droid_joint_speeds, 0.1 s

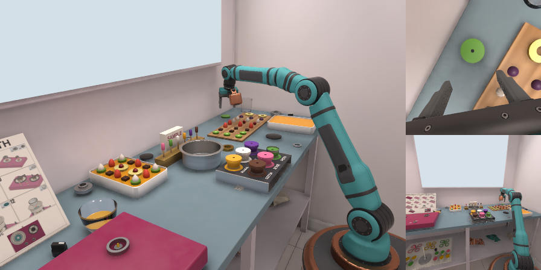R joints 6 29 62 -6 75 -154, 986 -129 92, 22 -13 -97, -52 -85 0, 80. Base. Camera -202 1181 524, 69 -64 -33, -68 -73 -2

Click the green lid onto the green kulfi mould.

[0.06, 0.19, -0.18, 0.05, 0.03, 0.04, 0.27, 0.000, 0.000, 0.00]
